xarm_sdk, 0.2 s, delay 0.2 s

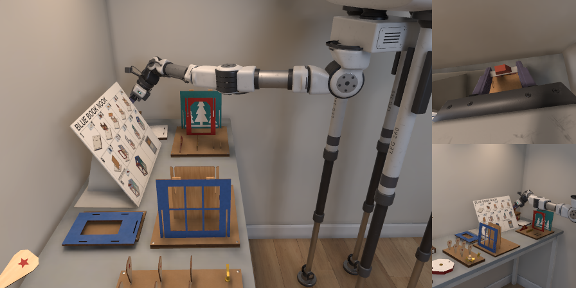R 909 -488 115, 66 -10 -74, -17 -99 -2, 51. Base. Camera 904 857 588, -25 -86 -45, -96 28 0
arm.set_servo_cartesian([908.7, -488.5, 115.4, -178.6, -41.9, -10.5])
arm.set_gripper_position(393)
base.move(0.0, 0.0, 0.0)

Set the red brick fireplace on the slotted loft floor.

arm.set_servo_cartesian([908.9, -488.6, 111.0, -178.7, -41.9, -10.5])
arm.set_gripper_position(318)
base.move(-0.1, 0.2, 0.0)
